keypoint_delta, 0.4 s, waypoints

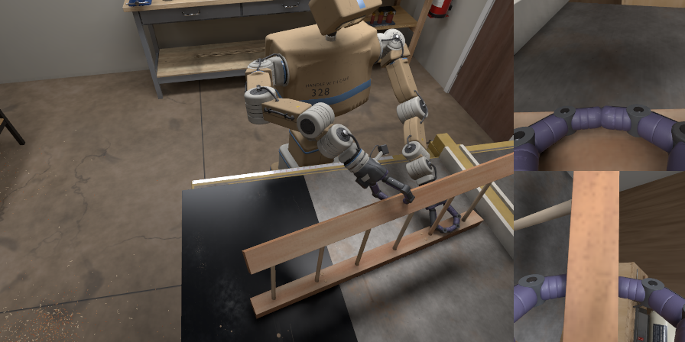R 357 667 474, 74 48 -47, 21 -83 -52, 29, tips 0 -28 130, 0 17 131. L 629 949 555, 33 43 -84, -93 -1 -37, 0, tips 0 7 128, 0 -3 128. Base. Camera 987, -1 75 66, 100 2 0

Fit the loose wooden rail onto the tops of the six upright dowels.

R502513513510464476501484499t500520490i500471478 L501511502501504502501503502t500483488i500526479 B500500500
